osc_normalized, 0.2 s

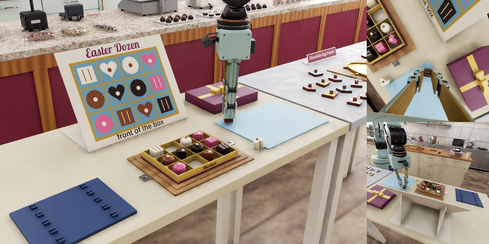R 698 -500 50, 0 0 -100, -60 -80 0, 25. Base. Camera 1464 247 503, -56 -71 -42, -78 62 0

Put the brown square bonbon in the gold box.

[0.067, 0.034, 0.109, 0.000, 0.001, 0.028, 0.73, 0.000, 0.000, 0.000]
